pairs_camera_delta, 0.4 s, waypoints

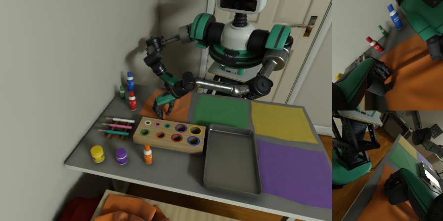R 33 -95 1126, -1 79 61, 98 14 -17, 0, tips 17 44 119, 21 57 123, 4 56 121, -12 60 122, -28 62 109. L -10 9 989, -1 79 62, 97 15 -17, 22, tips 15 -30 124, 21 -69 125, 4 -64 125, -12 -56 122, -28 -56 109. Base. Camera 630, 1 -79 -61

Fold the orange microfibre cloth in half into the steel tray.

R: position x=+0 y=+3 z=+2 rotation rx=+0.5 ry=-0.1 rz=+0.1 thumb thumb_x=+3 thumb_y=+22 thumb_z=-11 index index_x=-1 index_y=-21 index_z=-7 middle middle_x=+1 middle_y=-8 middle_z=+0 ring ring_x=+0 ring_y=-7 ring_z=+0 little little_x=+0 little_y=-7 little_z=+0 | L: position x=-1 y=+3 z=+2 rotation rx=+0.2 ry=+0.2 rz=-0.2 grip=-22 thumb thumb_x=+4 thumb_y=-38 thumb_z=-16 index index_x=-1 index_y=+21 index_z=-6 middle middle_x=+0 middle_y=+13 middle_z=-4 ring ring_x=+0 ring_y=-6 ring_z=+0 little little_x=+1 little_y=-6 little_z=+0 | base forward=+0 left=+0 turn_left=+0.0
